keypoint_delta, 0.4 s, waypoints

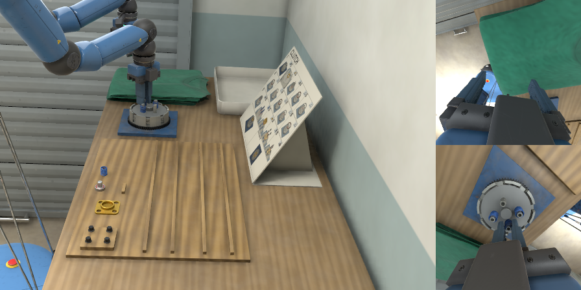R -187 698 1642, 1 100 0, -67 1 -74, 17. L -278 640 1919, 0 100 0, 94 0 -35, 94. Base. Camera 777, 3 46 89, 100 -7 0

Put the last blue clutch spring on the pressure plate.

R500496500508500510491500491 B500500500
